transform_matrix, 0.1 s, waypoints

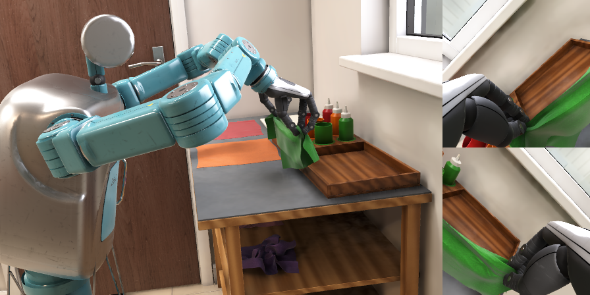R 646 -110 159, 14 1 -99, 99 8 14, 0, tips 14 39 123, 22 51 126, 5 56 123. L 629 82 158, 14 2 -99, -99 -9 -14, 0, tips 14 -46 122, 22 -53 126, 4 -57 123. Base. Camera 417 -1169 442, 4 96 -28, 99 -7 -9
right matrix: -0.082 0.987 0.139 0.646 0.997 0.082 0.008 -0.110 -0.004 0.139 -0.990 0.159; gripper: 0.000; thumb: 0.014 0.039 0.123; index: 0.022 0.051 0.126; middle: 0.005 0.056 0.123
left matrix: 0.094 -0.986 0.137 0.629 -0.996 -0.092 0.015 0.082 -0.003 -0.138 -0.990 0.158; gripper: 0.000; thumb: 0.014 -0.046 0.122; index: 0.022 -0.053 0.126; middle: 0.004 -0.057 0.123
base: 0.000 0.000 0.000

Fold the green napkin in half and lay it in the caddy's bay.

right matrix: -0.082 0.972 0.218 0.697 0.997 0.081 0.013 -0.108 -0.005 0.219 -0.976 0.164; thumb: 0.019 0.067 0.109; index: 0.018 0.026 0.113; middle: 0.004 0.051 0.121
left matrix: 0.085 -0.973 0.216 0.681 -0.996 -0.083 0.019 0.085 0.000 -0.217 -0.976 0.162; thumb: 0.019 -0.071 0.109; index: 0.018 -0.028 0.114; middle: 0.004 -0.051 0.120
